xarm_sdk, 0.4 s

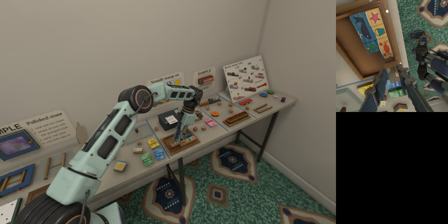R 354 -468 881, 0 40 -92, -100 2 0, 27. Base. Camera -216 -201 1519, 76 -30 -58, -44 -89 -11
arm.set_servo_cartesian([354.4, -467.7, 881.0, 179.7, 23.8, -91.3])
arm.set_gripper_position(164)
base.move(0.0, 0.0, 0.0)

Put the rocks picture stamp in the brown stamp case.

arm.set_servo_cartesian([356.1, -467.2, 878.4, 179.8, 23.8, -91.2])
arm.set_gripper_position(129)
base.move(0.0, 0.1, 0.0)
